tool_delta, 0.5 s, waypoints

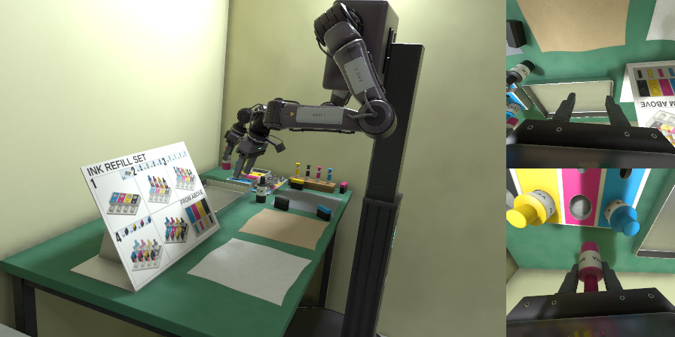R -89 383 1690, -35 93 7, -19 0 -98, 39. L -9 329 1235, -29 94 18, -53 0 -85, 55. Base. Camera 499, 2 25 97, 100 -9 0

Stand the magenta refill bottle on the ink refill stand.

R557488483505500509494 L500500500 B500500500
